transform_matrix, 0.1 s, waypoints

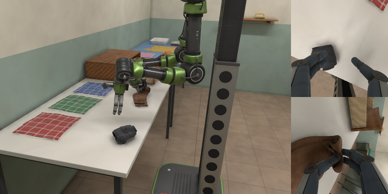R 389 -241 58, -33 -77 -55, -22 -51 83, 1, tips 0 -7 141, 12 12 145, -12 12 146. L 396 332 136, 13 5 -99, 36 -93 0, 59, tips 0 39 146, 12 -38 147, -12 -38 146. Base. Camera 30 1386 642, 19 -91 -37, -98 -22 3
right matrix: 0.919 -0.217 -0.327 0.389 -0.393 -0.506 -0.767 -0.241 0.001 0.834 -0.551 0.058; gripper: 0.001; thumb: 0.000 -0.007 0.141; index: 0.012 0.012 0.145; middle: -0.012 0.012 0.146
left matrix: 0.922 0.364 0.131 0.396 0.360 -0.932 0.051 0.332 0.141 0.000 -0.990 0.136; gripper: 0.059; thumb: 0.000 0.039 0.146; index: 0.012 -0.038 0.147; middle: -0.012 -0.038 0.146
base: 0.000 0.000 0.000

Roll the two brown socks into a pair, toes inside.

right matrix: 0.934 -0.165 -0.317 0.394 -0.357 -0.431 -0.829 -0.233 0.000 0.887 -0.461 0.054; gripper: 0.000; thumb: 0.000 0.013 0.130; index: 0.012 -0.009 0.135; middle: -0.012 -0.010 0.135
left matrix: 0.922 0.364 0.131 0.396 0.360 -0.932 0.051 0.332 0.141 0.000 -0.990 0.137; gripper: 0.060
base: 0.000 -0.001 0.000
